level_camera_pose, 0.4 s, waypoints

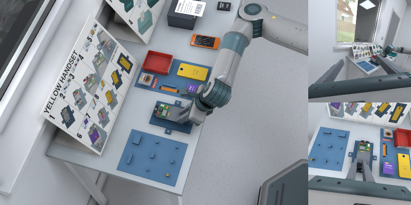R -28 1351 659, -45 88 15, 32 0 95, 19. L -4 1119 86, -52 7 85, 82 -27 51, 128. Base. Camera 1407, -8 88 47, 100 10 0
R493838415455588515532500595019 L499780272448507585582473551128 B500500500

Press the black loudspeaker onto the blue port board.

R493838415457589514531500595009 L498780272448507585582473551128
